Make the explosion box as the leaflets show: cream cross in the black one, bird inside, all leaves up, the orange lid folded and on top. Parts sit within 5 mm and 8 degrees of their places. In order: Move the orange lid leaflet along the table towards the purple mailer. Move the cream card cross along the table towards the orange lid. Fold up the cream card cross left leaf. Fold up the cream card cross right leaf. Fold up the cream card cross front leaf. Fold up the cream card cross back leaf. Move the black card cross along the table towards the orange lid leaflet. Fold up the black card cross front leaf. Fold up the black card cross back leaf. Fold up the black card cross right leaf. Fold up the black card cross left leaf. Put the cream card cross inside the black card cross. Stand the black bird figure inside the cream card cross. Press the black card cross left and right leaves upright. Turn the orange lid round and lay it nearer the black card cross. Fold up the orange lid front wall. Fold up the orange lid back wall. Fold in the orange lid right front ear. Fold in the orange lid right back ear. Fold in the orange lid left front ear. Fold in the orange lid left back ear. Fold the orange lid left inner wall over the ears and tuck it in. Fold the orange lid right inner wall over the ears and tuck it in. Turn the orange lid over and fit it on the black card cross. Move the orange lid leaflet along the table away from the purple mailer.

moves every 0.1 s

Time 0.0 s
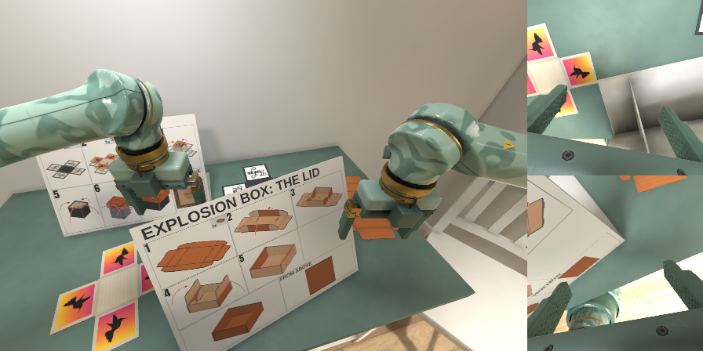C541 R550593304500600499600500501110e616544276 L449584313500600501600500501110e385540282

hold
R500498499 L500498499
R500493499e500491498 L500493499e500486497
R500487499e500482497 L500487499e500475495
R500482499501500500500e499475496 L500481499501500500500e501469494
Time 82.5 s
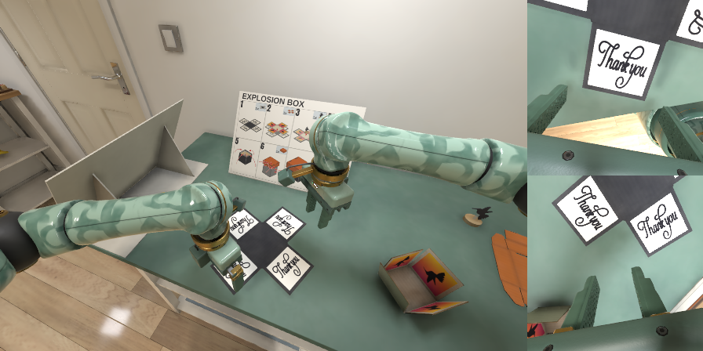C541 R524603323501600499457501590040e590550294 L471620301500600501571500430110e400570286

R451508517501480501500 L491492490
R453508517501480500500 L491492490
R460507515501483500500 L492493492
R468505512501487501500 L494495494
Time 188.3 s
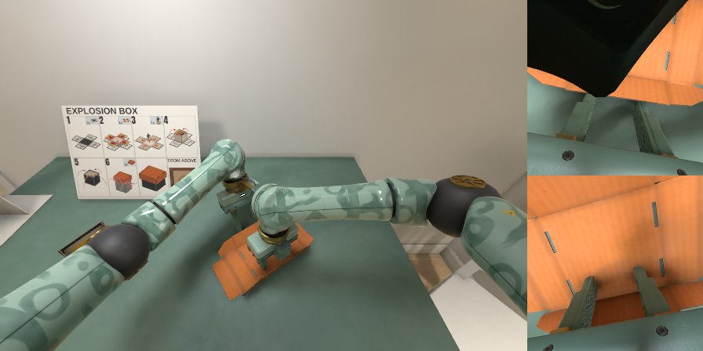C541 R501633310500600500583500556044e571563299 L485629336520594473416502446045e435583290

L508495488501495503500
L508496489505499505500
L509496487505501504500
L510497486501501501500
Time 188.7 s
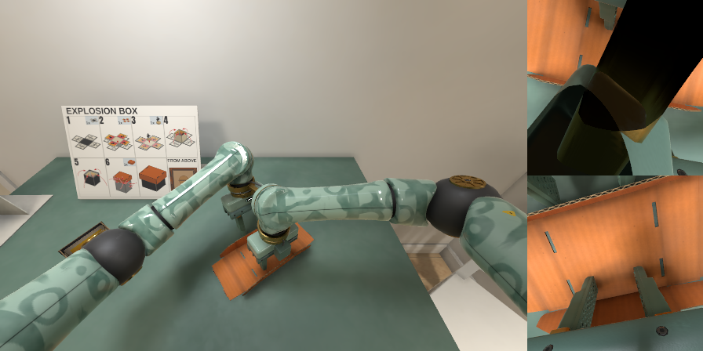C541 R501633311500600500583500556044e571563299 L488626331516596478418500443045e433585289

L508501488496500497500
L506505491493500495500
L505507494493500495500
L504507495495500497500
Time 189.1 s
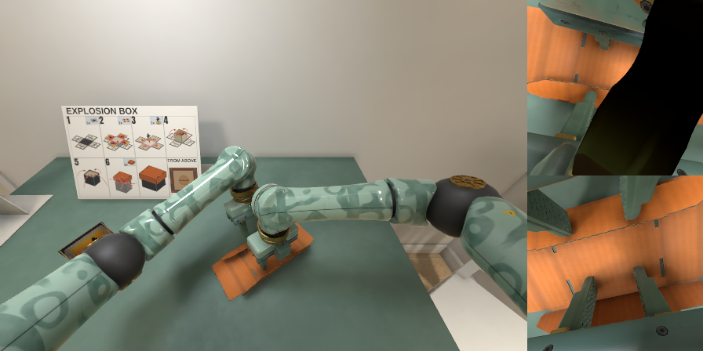C541 R501633310500600500583500556044e571563299 L491628327520594472418501442045e433586288

L502506497
hold
hold
hold
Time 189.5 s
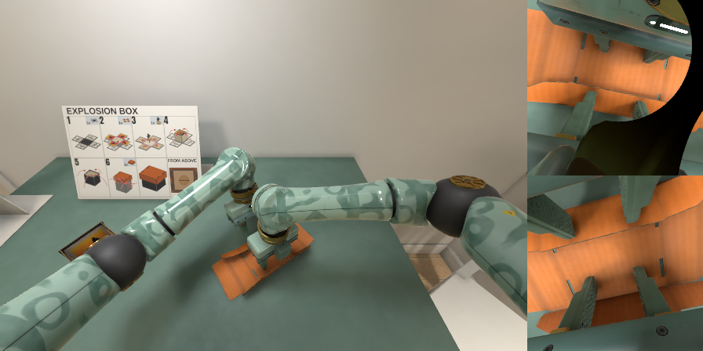C541 R501633311500600500583500556044e571563299 L491628326522593470418501442045e433587288

L501503499
hold
hold
hold
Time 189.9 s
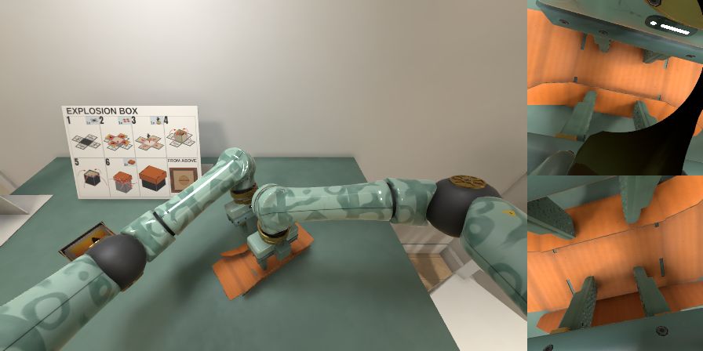C541 R501633311500600500583500556044e571563299 L491628326522593470418500442045e434587288

hold
hold
hold
hold
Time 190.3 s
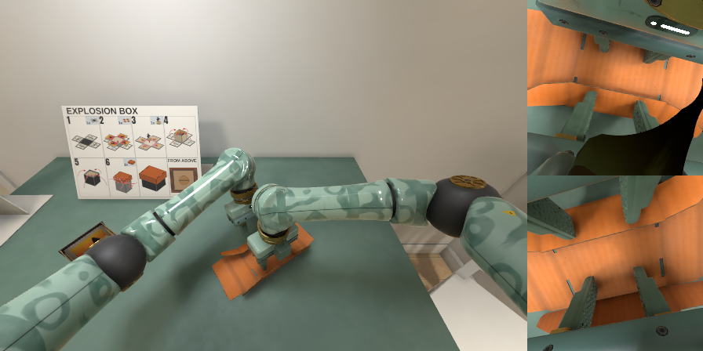C541 R501633311500600500583500556044e571563299 L491628326521593470418500442045e434587288

hold
hold
hold
hold
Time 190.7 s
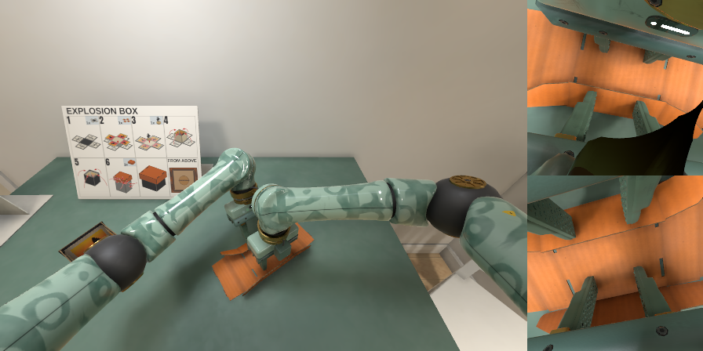C541 R501633311500600500583500556044e571563299 L491629326521593470418500442045e434587288

hold
hold
hold
hold
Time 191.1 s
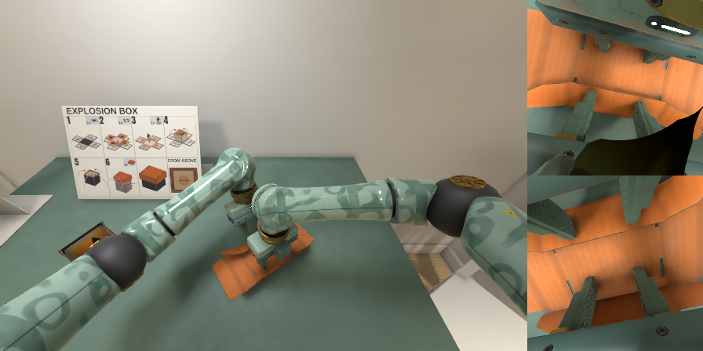C541 R501633311500600500583500556044e571563299 L491629326521593470418500442045e434587288

hold
hold
hold
L501501500
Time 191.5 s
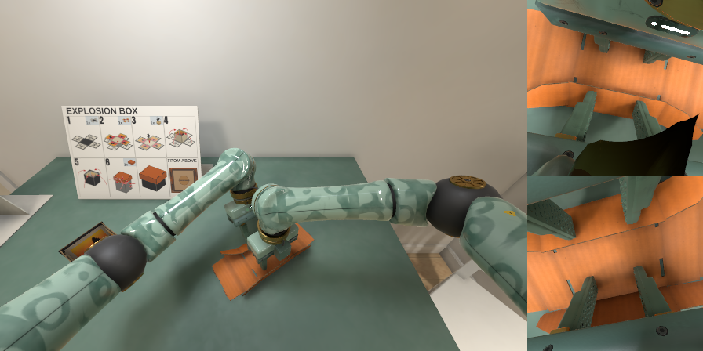C541 R501633311500600500583500556044e571563299 L491629326521593470418500442045e434587287

L500499500
L499496502502501502500
L495494507507501505500
L492495512511500507500
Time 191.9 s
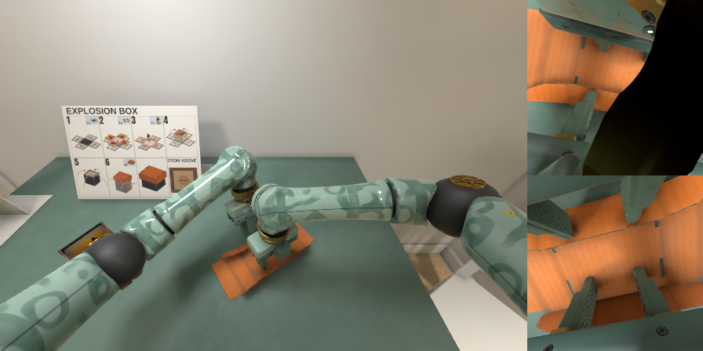C541 R501633311500600500583500556044e571563299 L491627327518595474418500443045e433586288

L489497516513500509500
R500506501 L488496518514500510500
R500502501 L488491518514500510500
R502491498 L488482514511498508500
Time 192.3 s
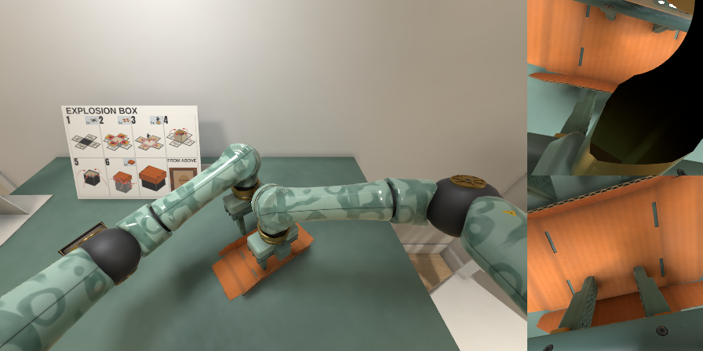C541 R501633310500600500583500556045e571563298 L486624333505600493418500443045e431584289

R505476492 L487472508507494505500e490486507
R509464484 L486474498503485503500
R514463478 L485487487501477501500
R520472478499495500500 L483496482500471500500
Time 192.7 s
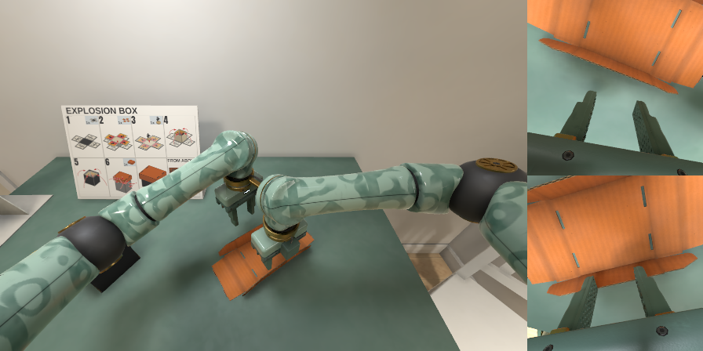C541 R505620305500600501583500556045e576554299 L480615333500600501431501427045e424579291

R526486481499487500500 L483500480499470500500
R527495492499478499500 L484500480499470500500
R524498508500470499500 L486500479499470500500e477496495
R521499518500466499500 L490500478499469500500
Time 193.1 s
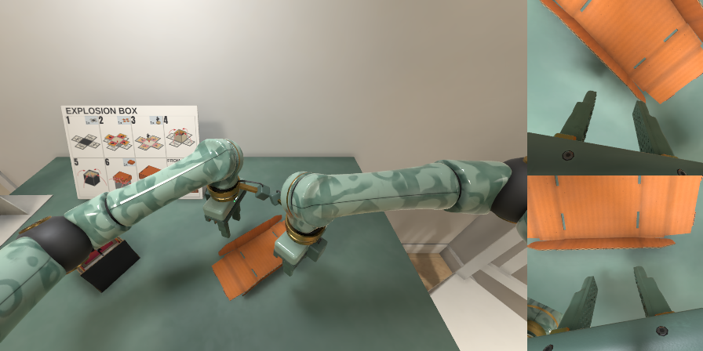C541 R515617302500600501563500577045e587552296 L474615325500600502468502405045e413577289

R520500522500465499500 L497500477498469500500
R519500518500466499500 L504499477499470500500
R516499514500465499500 L507500477499470500500
R513500508500465500500 L509500476499469500500e499493503
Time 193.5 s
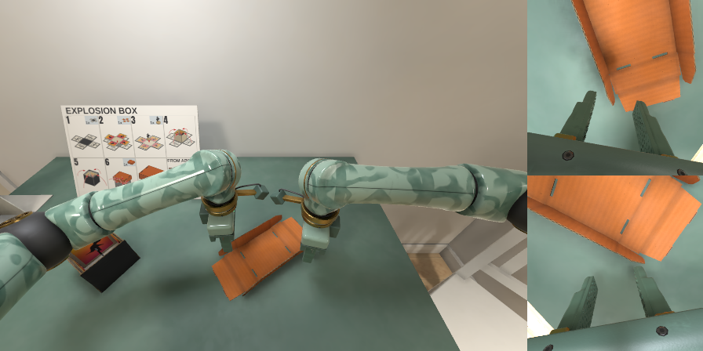C541 R523616310500600500517500599045e593555292 L474615315500600501513501401045e408573289

R511500502500466500500 L509499476499470500500e501494503
R510500499500466500500 L514499481500472497500
R509500499501465499500 L520499489503475493500
R507500499501469499500e506509494 L525500499505482489500
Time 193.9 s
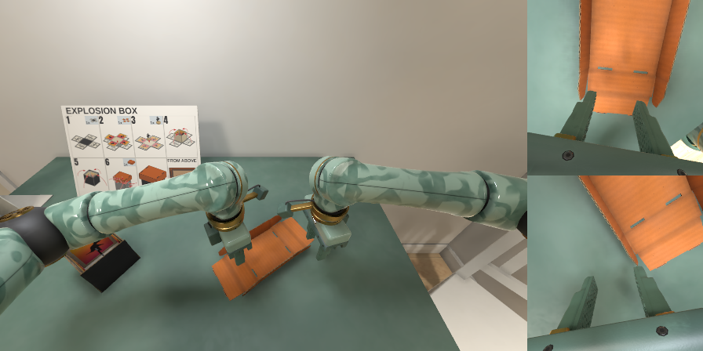C541 R527616311500600500474500596045e596558290 L479615308503600502548501412045e409572290

R507500499500475499500 L526500509507492487500
R505500499500484500500 L519500511506498490500
R502500499500493500500 L509500506504500495500
hold
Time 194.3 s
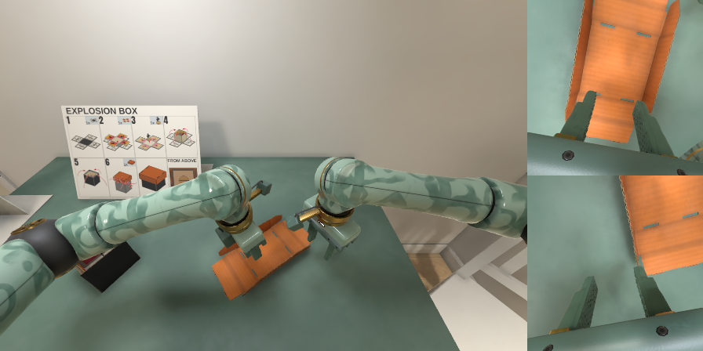C541 R529617310500600500444500583045e598560288 L488615311517598512558500418045e411577288

R499499500500500500500
hold
hold
R501501498500499500500 L502511501501500499500
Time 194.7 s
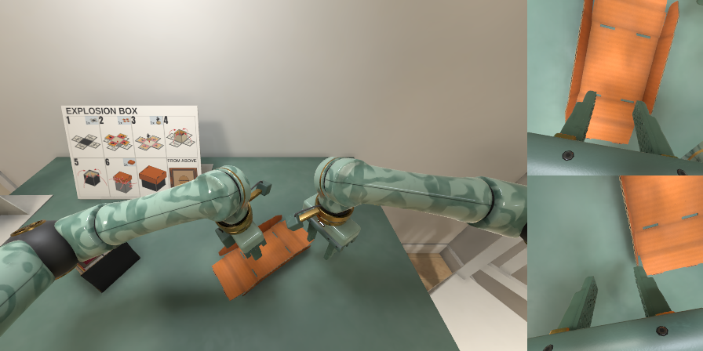C541 R529617311500600500444500583045e598560288 L488615312517598513557500418045e411578288

R504503495500498500500 L506528505502498497500
R505507494500498500500 L507536505502498496500e504531482
R505511494 L504533502
R503510495 L501525500
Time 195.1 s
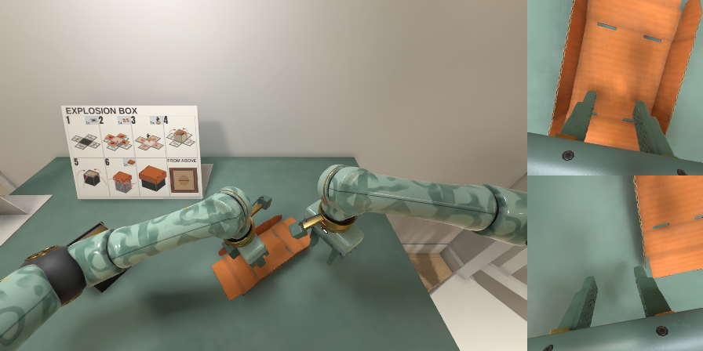C541 R531620308500600500442500582045e600562286 L490629313521597514559499419045e412587282

L500518499501500500500
R500501499 L500511499
hold
R500512500 L499506499
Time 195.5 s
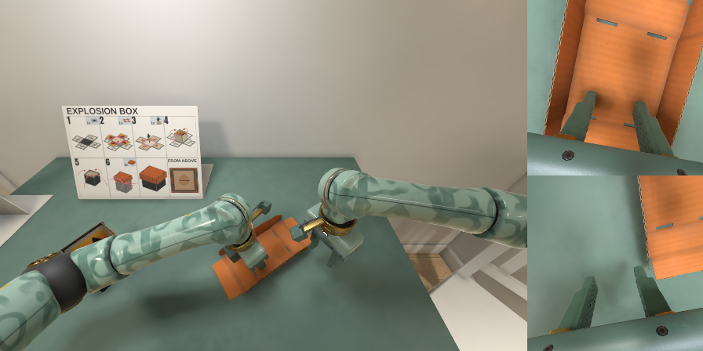C541 R531621308500600500442500582045e600563286 L490631314521597516559501419045e412590280

R500530501
R497532506
R492518514
R487506519499500502500
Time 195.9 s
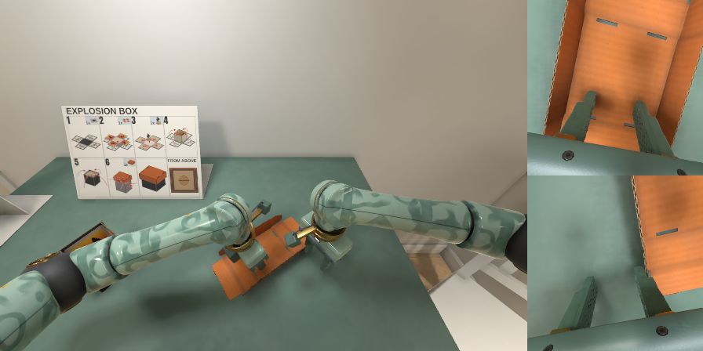C541 R529631312500600500442500582045e597569286 L490631314521597516559501419045e412590280

R483503519497500505500
R479502513495500509500
R475501504493500511500
R471500495493500511500
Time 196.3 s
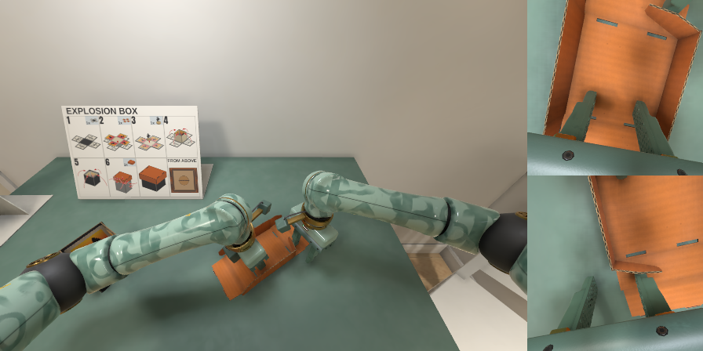C541 R520632316487599491442500582045e591572288 L490631314521597516559501419045e412590280

R469499485493500511500
R477499485495500508500
hold
hold
